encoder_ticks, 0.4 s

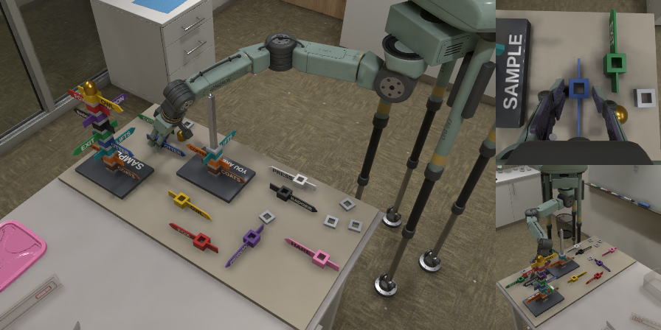R joints 56 88 -90 73 63 -83 77, 868 -299 795, 23 -37 -90, -85 -52 0, 48. Torso joints 615. Base. Camera 1079 808 1802, -30 -63 -72, -91 42 0
2683,3051,1021,2874,2765,1103,2926,48,615,0,0,2048

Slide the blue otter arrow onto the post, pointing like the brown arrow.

2684,3046,1019,2874,2761,1107,2924,25,615,0,0,2048
